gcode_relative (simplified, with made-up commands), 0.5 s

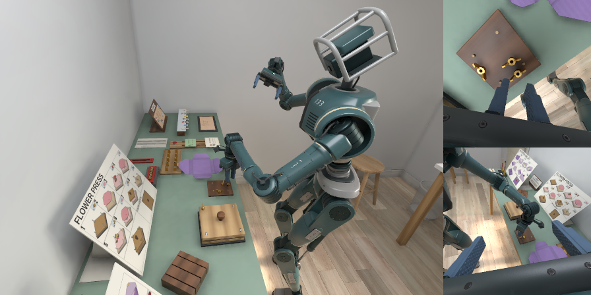R 337 -141 432, 11 87 -47, 92 9 39, 110. L 439 110 63, 0 1 -100, -53 -85 0, 27. Base. Camera 300 993 754, 18 -84 -51, -97 -24 5

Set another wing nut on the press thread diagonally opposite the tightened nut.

T2 G91 G1 X6.7 Y-3.5 Z-35.9 A0.0 B0.0 C0.9 S26.7
